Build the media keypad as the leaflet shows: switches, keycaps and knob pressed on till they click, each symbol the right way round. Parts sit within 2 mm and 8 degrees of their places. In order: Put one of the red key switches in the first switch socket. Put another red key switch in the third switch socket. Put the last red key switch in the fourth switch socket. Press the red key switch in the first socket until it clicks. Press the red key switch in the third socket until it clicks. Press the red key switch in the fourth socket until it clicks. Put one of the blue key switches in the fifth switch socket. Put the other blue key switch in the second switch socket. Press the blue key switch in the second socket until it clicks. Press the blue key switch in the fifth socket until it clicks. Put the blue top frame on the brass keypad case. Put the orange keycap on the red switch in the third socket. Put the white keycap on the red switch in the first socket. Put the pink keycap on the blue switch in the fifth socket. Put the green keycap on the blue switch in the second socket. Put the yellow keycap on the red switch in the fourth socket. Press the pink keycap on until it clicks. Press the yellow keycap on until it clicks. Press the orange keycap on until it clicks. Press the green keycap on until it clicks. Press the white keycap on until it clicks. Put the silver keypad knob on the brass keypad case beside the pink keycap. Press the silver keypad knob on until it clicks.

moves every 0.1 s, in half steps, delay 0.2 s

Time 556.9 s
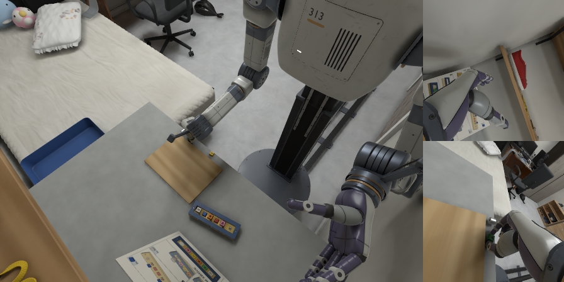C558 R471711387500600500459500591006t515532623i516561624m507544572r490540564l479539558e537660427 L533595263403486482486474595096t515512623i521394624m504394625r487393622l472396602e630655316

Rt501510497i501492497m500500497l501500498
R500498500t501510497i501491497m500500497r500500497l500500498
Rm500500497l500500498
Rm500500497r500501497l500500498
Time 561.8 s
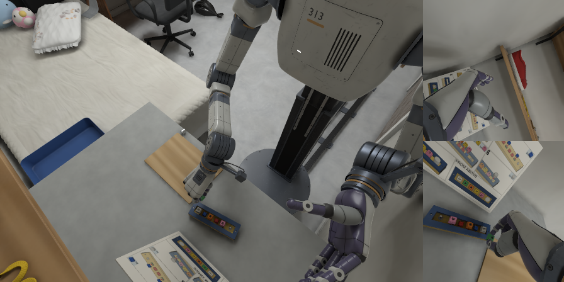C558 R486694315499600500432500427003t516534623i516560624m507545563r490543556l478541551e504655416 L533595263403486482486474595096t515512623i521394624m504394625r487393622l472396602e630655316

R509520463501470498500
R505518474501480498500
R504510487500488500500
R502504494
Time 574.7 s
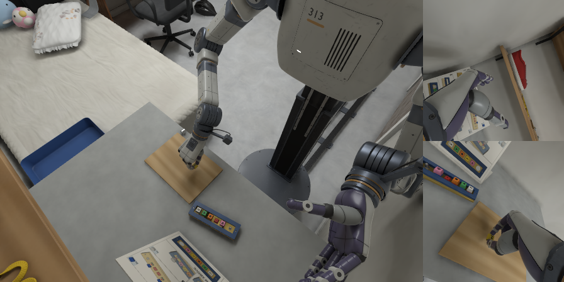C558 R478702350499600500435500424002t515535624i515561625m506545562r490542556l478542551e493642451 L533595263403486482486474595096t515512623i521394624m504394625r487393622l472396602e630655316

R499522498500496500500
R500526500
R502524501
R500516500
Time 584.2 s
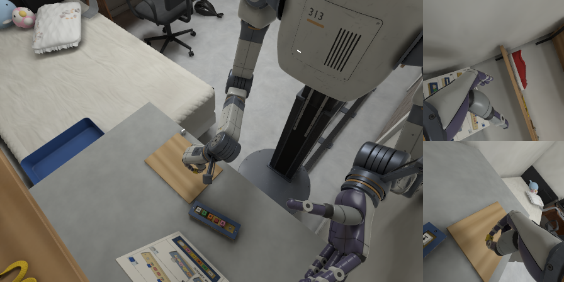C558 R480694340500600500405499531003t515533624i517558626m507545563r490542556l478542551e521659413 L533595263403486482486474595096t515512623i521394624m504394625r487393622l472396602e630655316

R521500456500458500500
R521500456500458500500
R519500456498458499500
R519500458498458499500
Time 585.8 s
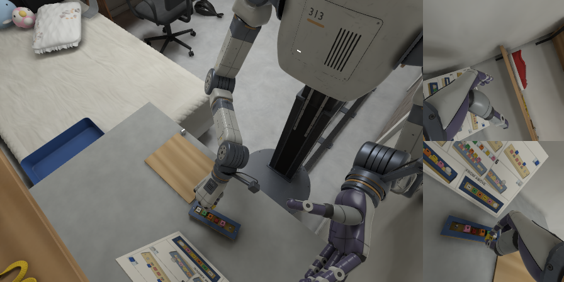C558 R495694307500600500430500429003t518533624i517558626m507545563r490543556l478542550e503654408 L533595263403486482486474595096t515512623i521394624m504394625r487393622l472396602e630655316

R513520470499470498500t500515495i501485494
R508516479500482500500
R503508488500490500500
hold
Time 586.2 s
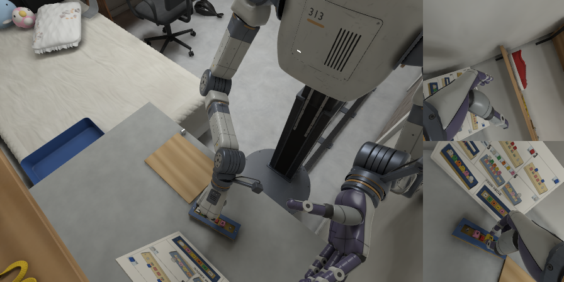C558 R498697300500600500448500414003t518533624i517558626m507545563r490543556l478542550e499652404 L533595263403486482486474595096t515512623i521394624m504394625r487393622l472396602e630655316

R502502501
hold
hold
hold
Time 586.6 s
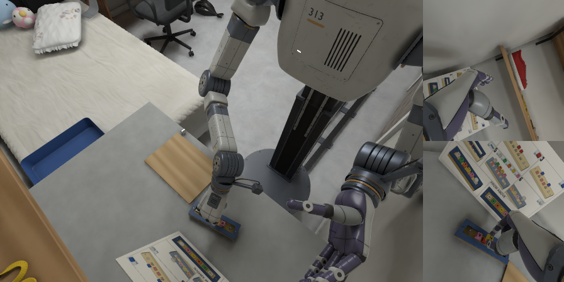C558 R499698299500600500452500412003t517533624i516558626m507545563r490543556l478542550e499651403 L533595263403486482486474595096t515512623i521394624m504394625r487393622l472396602e630655316

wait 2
R498506499500496500500
R496512499500494500500
R496522499500492500500
R496528499500494500500
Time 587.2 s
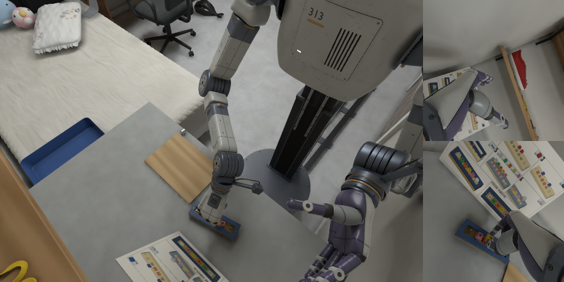C558 R499698299500600500453500411003t517533624i516558626m507545563r490543556l478542550e499651403 L533595263403486482486474595096t515512623i521394624m504394625r487393622l472396602e630655316

R498526499
R500520500500498500500e496498501
R501512498t500515495
R498508499
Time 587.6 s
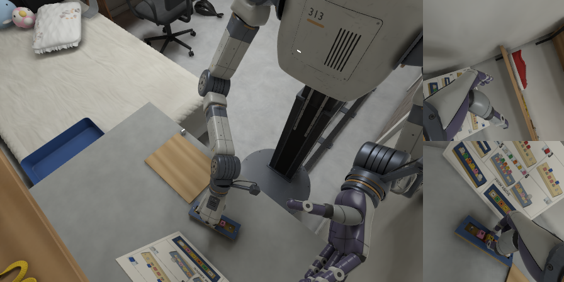C558 R498703299500600500456500410003t517533624i516558626m507545563r490543556l478542550e498651404 L533595263403486482486474595096t515512623i521394624m504394625r487393622l472396602e630655316

hold
hold
hold
hold
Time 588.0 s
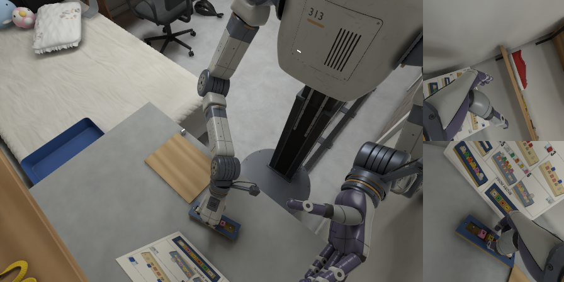C558 R498704299500600500457500410003t516533624i516558626m507545563r490543556l478542550e498651403 L533595263403486482486474595096t515512623i521394624m504394625r487393622l472396602e630655316

hold
R500500500
Rt500511497i502488496
Rt500504499i501496499
Rt500499500i500501500
Rt500497500i499503500
Rt500495500i499505500
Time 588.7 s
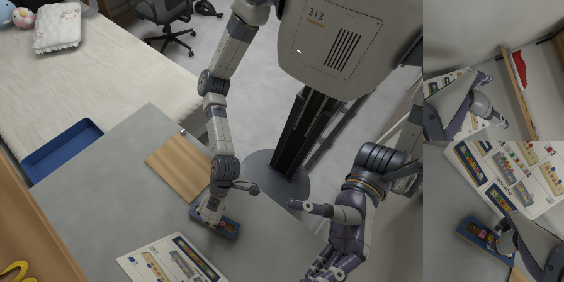C558 R498704299500600500457500410004t516532625i516559626m507545563r490543556l478542550e498651403 L533595263403486482486474595096t515512623i521394624m504394625r487393622l472396602e630655316

Rt499495499i499507499m500498503r500498504l501498504
Rt499498500i500505500m500499504r500499503l500499503
Rt499500500i500502500m500499508r500498506l501498505
R500498500r500499504l500499503
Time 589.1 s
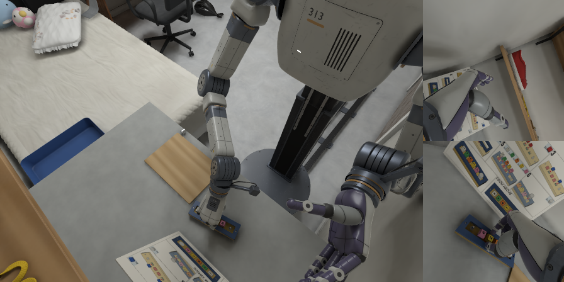C558 R498704299500600500457500410012t516527624i515565625m507544565r490542558l478541553e498651403 L533595263403486482486474595096t515512623i521394624m504394625r487393622l472396602e630655316

R500496500m500500503r500500504
R500490500t500501500m499500502r500500502l500500502
R500480500m499500502r500500502
R498472501r500500502l501500502
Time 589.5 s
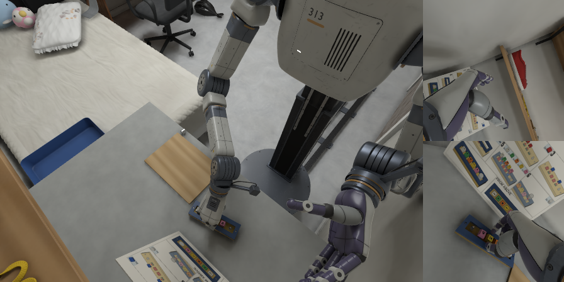C558 R498704299500600500457500410012t515528624i515566626m507543571r490541563l478539556e498651403 L533595263403486482486474595096t515512623i521394624m504394625r487393622l472396602e630655316

R490468505m500500502r500500502
R478472512500502500500l501500501
R457482525500504500500r500499501l500500501
R439492536500506500500
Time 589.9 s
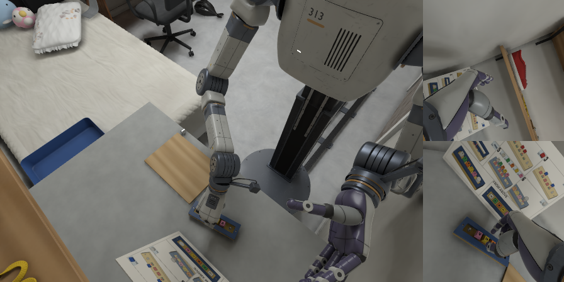C558 R497699299500600500457500410011t515528624i515566626m506543573r490541565l479539558e496650404 L533595263403486482486474595096t515512623i521394624m504394625r487393622l472396602e630655316

R432498539500506500500
R438500534500506500500
R458500523
R475500514
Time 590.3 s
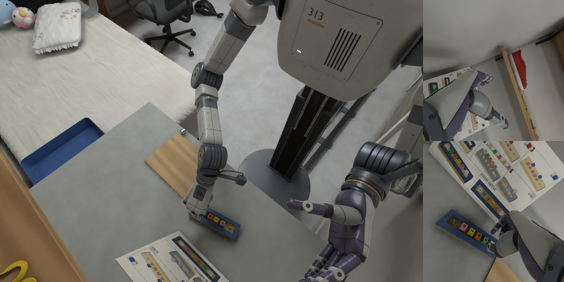C558 R487697305500600500454500411011t515528624i515566626m506543574r490540566l478539559e492649410 L533595263403486482486474596096t515512623i521394624m504394625r487393622l472396602e630655316

R490500505500502500500
hold
hold
hold
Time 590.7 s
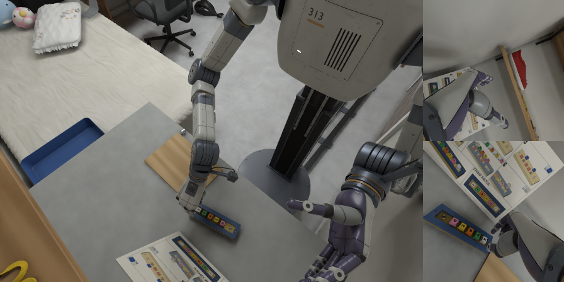C558 R482697308500600500452500412011t515528624i515566626m506543574r490540566l478539559e489648413 L533595263403486482486474595096t515512623i521394624m504394625r487393622l472396602e630655316

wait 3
R511500491
R525500480
R550500456e521508456
R572500438
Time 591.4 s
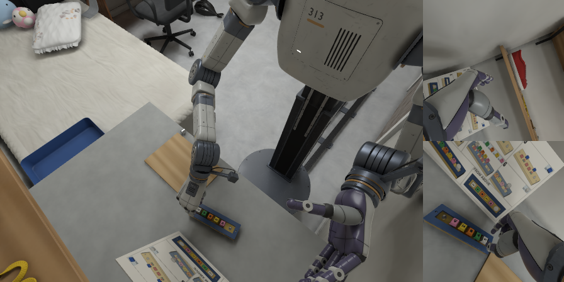C558 R483697307500600500452500412011t515528624i515566626m506543574r490540566l478539559e490648413 L533595263403486482486474595096t515512623i521394624m504394625r487393622l472396602e630655316

R581498430
R575500436
R550504458
R527512479
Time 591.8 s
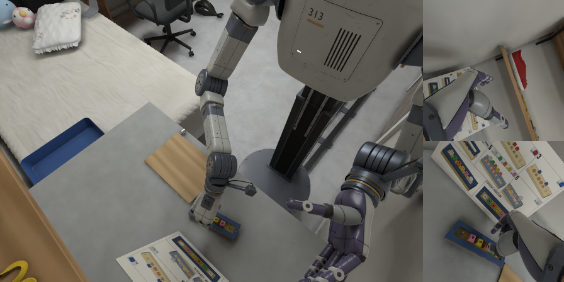C558 R496697296500600500452500412011t515528624i515566626m506543574r490540566l478539559e496650402 L533595263403486482486474595096t515512623i521394624m504394625r487393622l472396602e630655316

R506524493
R501532498
R500536500
R502532501
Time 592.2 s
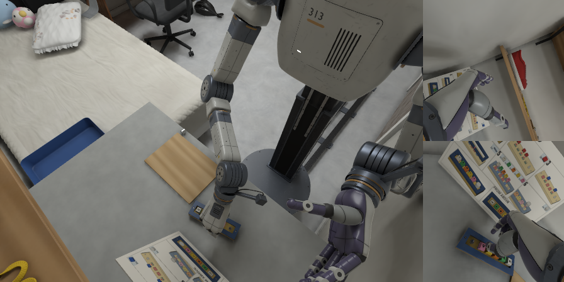C558 R501700292500600500452500412011t515528624i515566626m506543574r490540566l478539559e501650396 L533595263403486482486474595096t515512623i521394624m504394625r487393622l472396602e630655316

R499526502
R499526504
hold
R497522503t502499501
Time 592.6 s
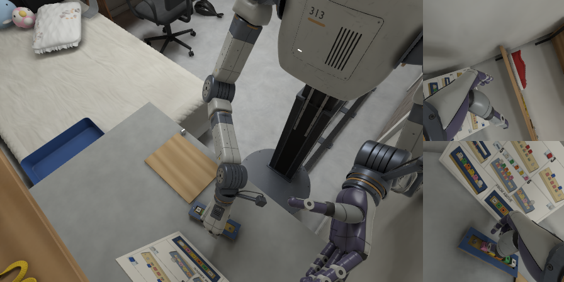C558 R501702291500600499452499412010t514529624i515566626m506543574r490540566l478539559e502651396 L533595264403486482486474596096t515512623i521394624m504394625r487393622l472396602e630655316

R497508503
R494492505
R490484507t503499501
R483480510
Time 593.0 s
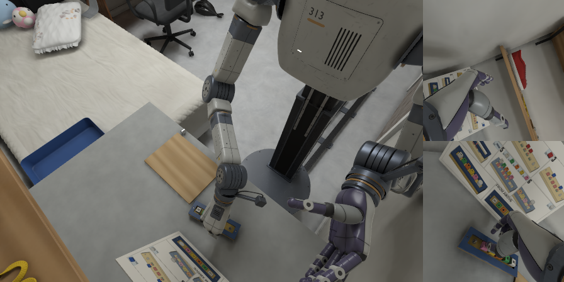C558 R501702292501600500452500412010t514529624i515566626m506543574r490540566l478539559e502651396 L533595264403486482486474595096t515512623i521394624m504394625r487393622l472396602e630655316

R475488516t499500500e477492516
R470498516
R478514512
R491526504
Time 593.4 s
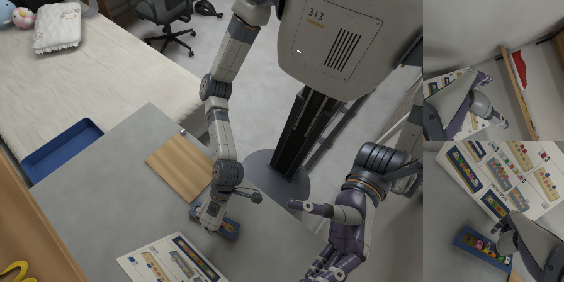C558 R497700294500600500452500412011t516528625i515566626m506543574r490540566l478539559e499650398 L533595263403486482486474596096t515512623i521394624m504394625r487393622l472396602e630655316

R499532502
R502526499
R499530502t502501500
hold
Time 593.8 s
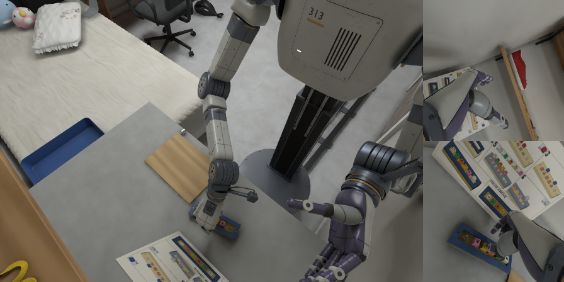C558 R496702294500600499452499412012t513527625i515566626m506543574r490540566l478539559e498650399 L533595264403486482486474596096t515512623i521394624m504394625r487393622l472396602e630655316

R497524503t504502500
R497518503
R499502504
R496486505t504503500
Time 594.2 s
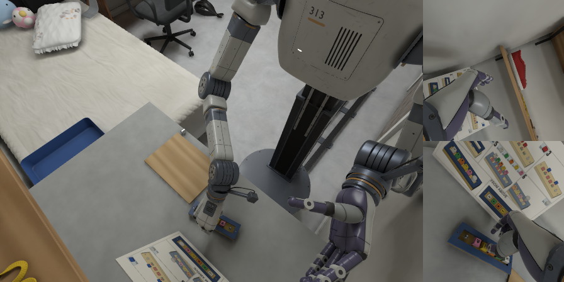C558 R496702294500600500452500412012t513527624i515566626m506543574r490540566l478539559e498650398 L533595264403486482486474596096t515512623i521394624m504394625r487393622l472396602e630655316

R485480508
R473482513t501500500
R472496517t499499500
R477506514t498499500
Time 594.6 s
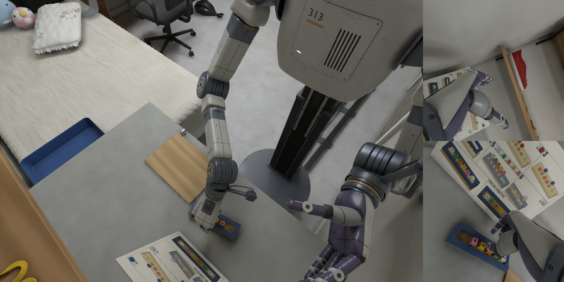C558 R494700295500600500452500412010t517530624i515566626m506543574r490540566l478539559e497650400 L533595263403486482486474595096t515512623i521394624m504394625r487393622l472396602e630655316

R488520507
R496530501
R500530500
R499528502
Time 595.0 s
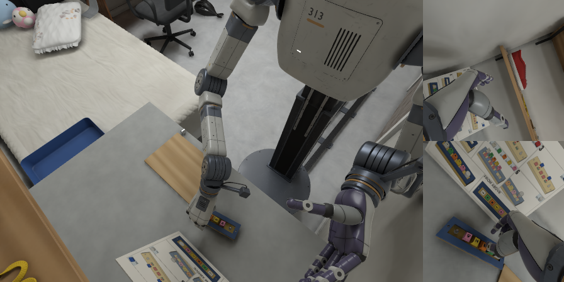C558 R490702298500600500452500412010t515529624i515566626m506543574r490540566l478539559e495649402 L533595263403486482486474596096t515512623i521394624m504394625r487393622l472396602e630655316

R499526502
R498526501502500501500t501499501
R497518503
R499508504
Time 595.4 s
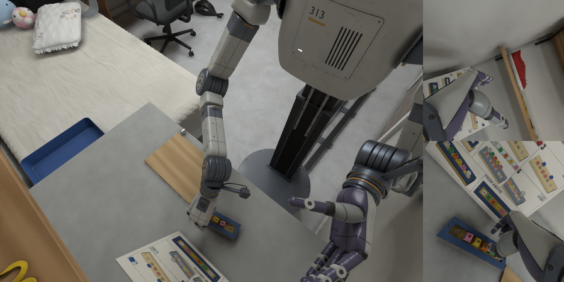C558 R490702297500600499452499412010t514529624i515566626m506543574r490540566l478539559e496649402 L533595264403486482486474596096t515512623i521394624m504394625r487393622l472396602e630655316

R499494504
R494482505
R480478511
R468486518e474490519
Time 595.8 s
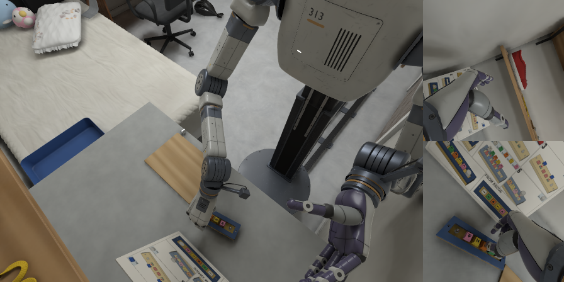C558 R490702298500600501452501412011t515529625i515566626m506543574r490540566l478539559e496650402 L533595263403486482486474595096t515512623i521394624m504394625r487393622l472396602e630655316

R470502516
R483516510
R493528504
R499532502
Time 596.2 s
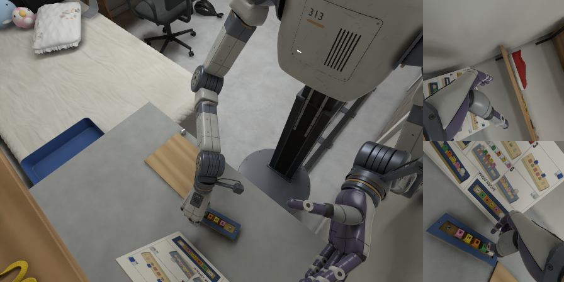C558 R485700300500600500452500412011t515528625i515566626m506543574r490540566l478539559e492648405 L533595263403486482486474595096t515512623i521394624m504394625r487393622l472396602e630655316

R502526501
R501530502
hold
R498526501t502501500
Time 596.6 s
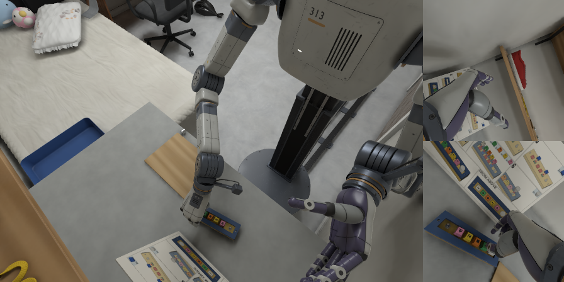C558 R485702300500600499452499412011t514528624i515566626m506543574r490540566l478539559e492648405 L533595264403486482486474596096t515512623i521394624m504394625r487393622l472396602e630655316

R499514504
R499502504t503502500
R494490505
R490480505
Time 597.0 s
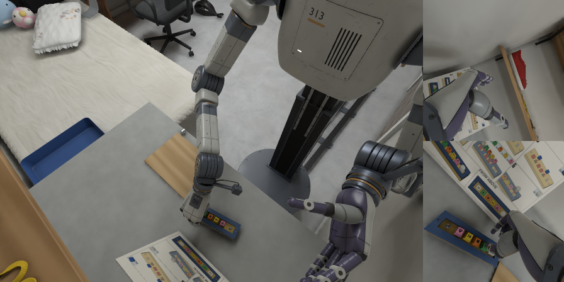C558 R485702300500600500452501412011t514528624i515566626m506543574r490540566l478539559e492648404 L533595264403486482486474595096t515512623i521394624m504394625r487393622l472396602e630655316

R478480512
R470492518t499499500
R472510517
R485522508
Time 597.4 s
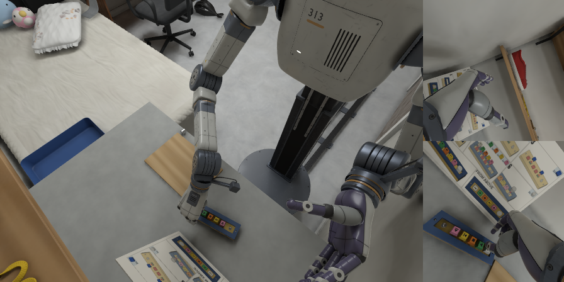C558 R482699302500600500452500412010t516529624i515566626m506543574r490540566l478539559e491648406 L533595263403486482486474595096t515512623i521394624m504394625r487393622l472396602e629655316

R498530501
R501530498
R501528502
R499528502t501501500
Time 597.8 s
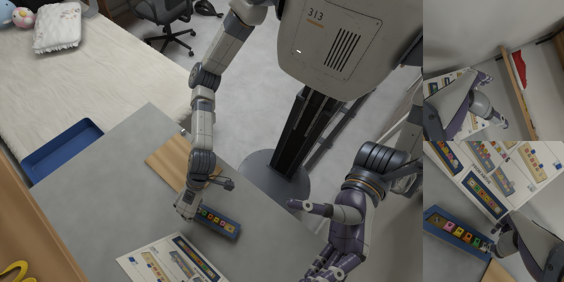C558 R480702303500600500452500412012t514527624i515566626m506543574r490540566l478539559e490648408 L533595263403486482486474596096t515512623i521394624m504394625r487393622l472396602e629655316

hold
R498522501t503501501
R499506502
R499490504t503502501
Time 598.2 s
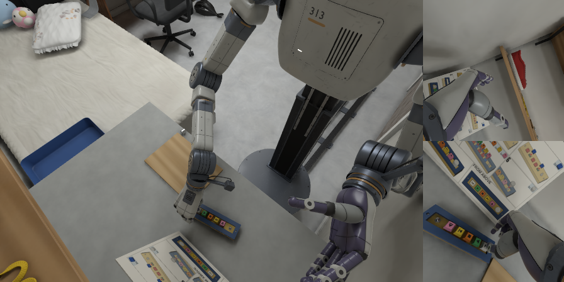C558 R480702303500600500452500412012t513527624i515566626m506543574r490540566l478539559e490648407 L533595264403486482486474596096t515512623i521394624m504394625r487393622l472396602e630655316

R502474507
R507464510
R514472523t499500500e491494522
R517488528
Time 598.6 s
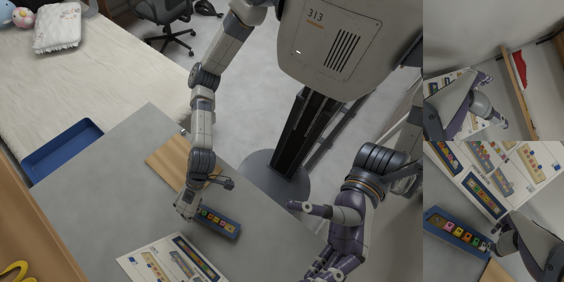C558 R480700304500600500452500412010t516529625i515566626m506543574r490540566l478539559e490648408 L532596263403486482486474595096t515512623i521394624m504394625r487393622l472396602e629656316

R510498522
hold
R500500500
hold
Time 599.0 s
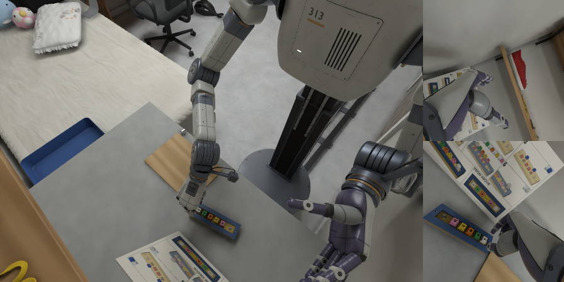C558 R482697308500600500452500412010t515529625i515566626m506543574r490540566l478539559e489647413 L533595263403486482486474596096t515512623i521394624m504394625r487393622l472396602e630655316

hold
hold
R498490506499498502500
R499482512501494504500
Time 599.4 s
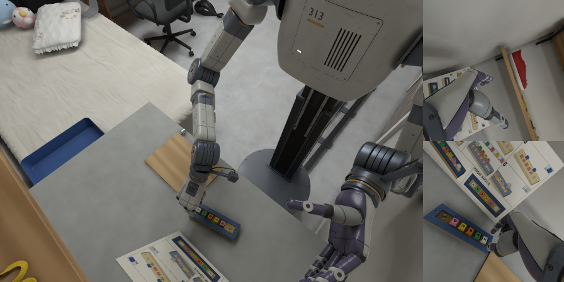C558 R482697308500600500452500412010t515529625i515566626m506543574r490540566l478539559e489647413 L533595263403486482486474595096t515512623i521394624m504394625r487393622l472396602e630655316

R495482530505488510500
R494490548508480515500t500495500i500504500
R489498566510474522500t500494500i500505500
R489500572510470524500
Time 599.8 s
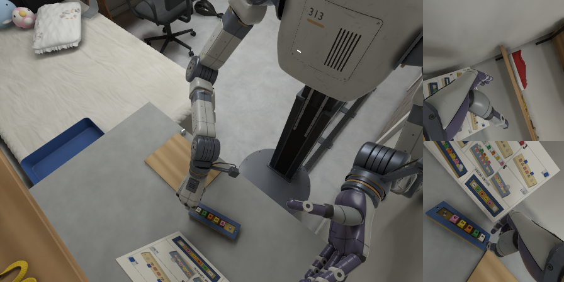C558 R482694311495600502457500410011t515529625i515566626m506543574r490540566l478539559e487646415 L533595263403486482486474595096t515512623i521394624m504394625r487393622l472396602e630655316

R490502576509470526500
R490502578507470525500
R490502578507468527500
R490502578505468526500
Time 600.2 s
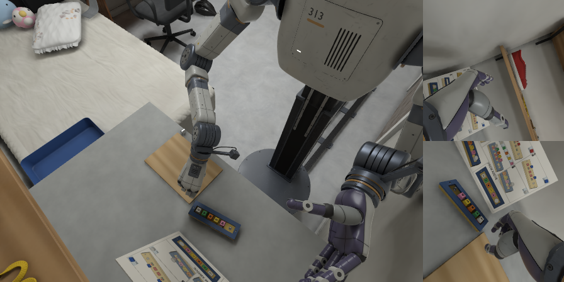C558 R479694325479598505474500403019t515523625i515571626m506543574r490540566l478539559e482642426 L533595263403486482486474596096t515512623i521394624m504394625r487393622l472396602e630655316

R490502578504468528500
R490502578502470528500
R489502580500470527500
R489502580498470527500
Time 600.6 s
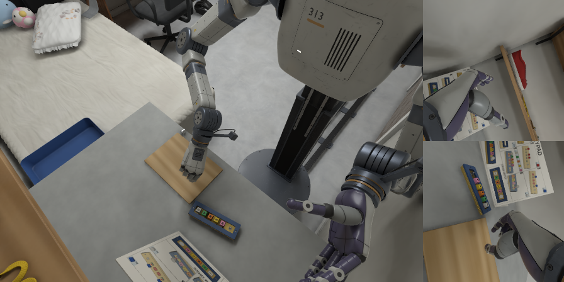C558 R477694340461592502495500400019t515523625i515571626m506543574r490540566l478539559e478635441 L533595263403486482486474596096t515512623i521394624m504394625r487393622l472396602e630655316

R489504580498470527500
R489504580496468528500e494438571
R487504580496470528500
R487504582494470527500
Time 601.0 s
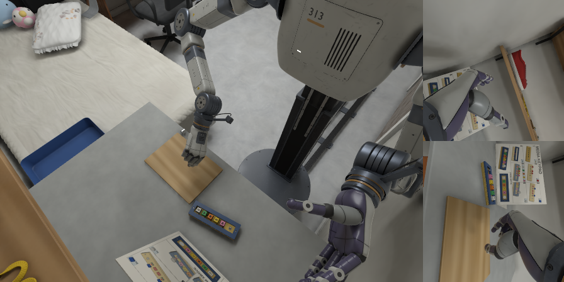C558 R474694354446584492514500401019t515523625i515571626m506543574r490540566l478539559e477626456 L533595263403486482486474596096t515512623i521394624m504394625r487393622l472396602e630655316

R487504582493470525500
R487504582491468524500
R488504576491470524500
R490504570491474522500
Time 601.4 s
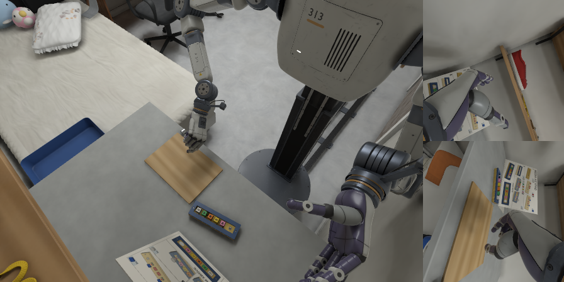C558 R471694369435573477534500406019t515523625i515571626m506543574r490540566l478539559e478614469 L533595263403486482486474596096t515512623i521394624m504394625r487393622l472396602e630655316

R489504568489476522500
R487504565488474519500
R487504567488474521500
R486508569486472521500
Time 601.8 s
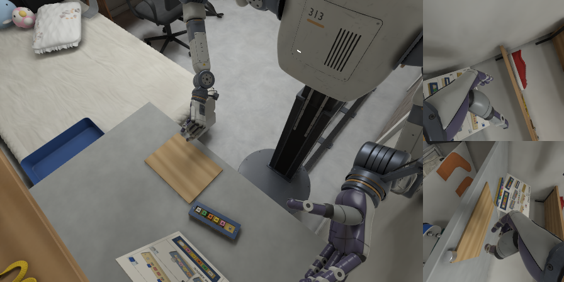C558 R469694382431561461550500413019t515523625i515571626m506543574r490540566l478539559e481605477 L533595263403486482486474596096t515512623i521394624m504394625r487393622l472396602e630655316

R488516571486472521500
R488528561487474517500
R492540548488480511500
R496544528492488506500
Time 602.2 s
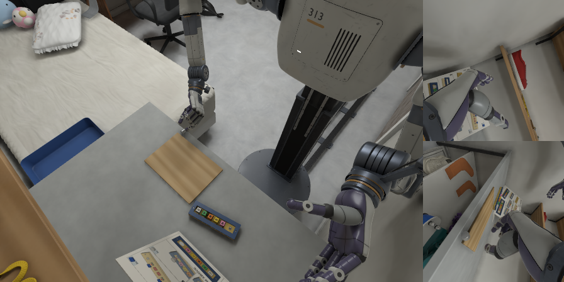C558 R466696394432548444564501423019t515523625i515571626m506543574r490540566l478539559e479598478 L533595263403486482486474595096t515512623i521394624m504394625r487393622l472396602e630655316

R498540514
R499528502
R500516500
R500506500
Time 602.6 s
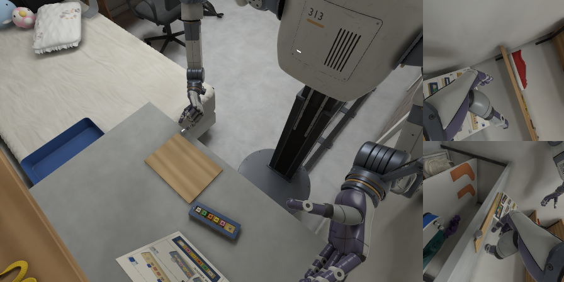C558 R466703399435542437570500428019t515523625i515571626m506543574r490540566l478539559e481604478 L533595263403486482486474595096t515512623i521394624m504394625r487393622l472396602e630655316

hold
hold
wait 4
R496502493
R492508485
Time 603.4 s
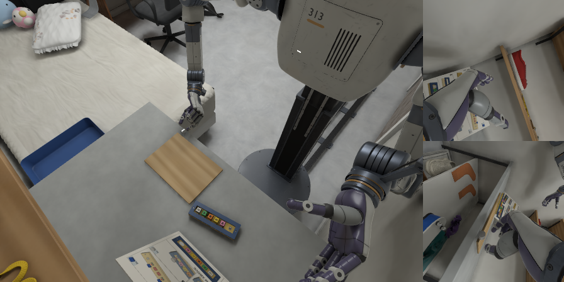C558 R466705399435542437570500428019t515523625i515571626m506543574r490540566l478539559e482606477 L533595263403486482486474595096t515512623i521394624m504394625r487393622l472396602e630655316

R492516485
R496526493
R499528498
R500526500
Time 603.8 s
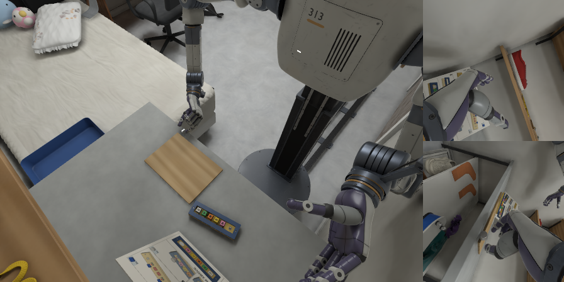C558 R465707397435542437570500428019t515523625i515571626m506543574r490540566l478539559e482608477 L533595263403486482486474595096t515512623i521394624m504394625r487393622l472396602e630655316

R500518500
R500512500
hold
hold
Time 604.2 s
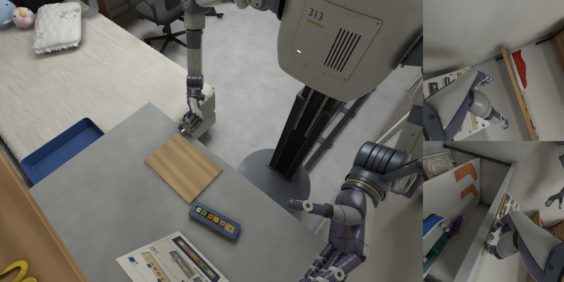C558 R464711397435542437570500428019t515523625i515571626m506543574r490540566l478539559e483612475 L533595263403486482486474595096t515512623i521394624m504394625r487393622l472396602e630655316

hold
Rt500508500i500494500
hold
Rt500508500i500493500
Rt500506499i500493499
